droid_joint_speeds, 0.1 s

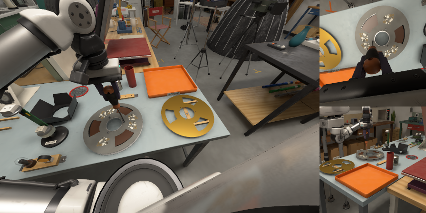R joints -73 109 54 121 54 108 127, 561 31 191, 1 -1 -100, 13 99 0, 31. Torso joints 526. Base. Camera 242 -28 454, 61 -23 -76, -36 -93 0

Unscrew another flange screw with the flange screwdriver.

[-0.19, 0.14, 0.17, 0.09, -0.04, -0.29, -0.25, 0.80, 0.010, 0.000, 0.000, 0.00]
